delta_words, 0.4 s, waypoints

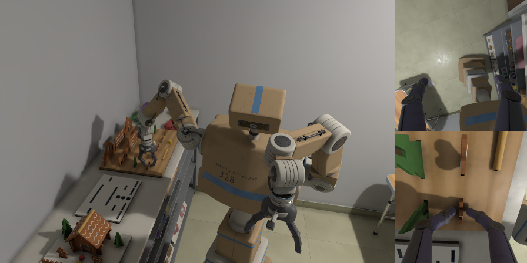R -250 1057 1383, 0 100 0, 98 0 -18, 20, tips 0 -18 146, 0 18 147. L 232 695 581, 0 100 0, -89 0 46, 126, tips 0 75 146, 0 -74 147. Base. Camera 1094, 2 51 86, 100 -3 0

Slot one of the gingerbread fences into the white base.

R right 0 close 17t500509500i500491500 L right 0 tipaway 0 B500500500
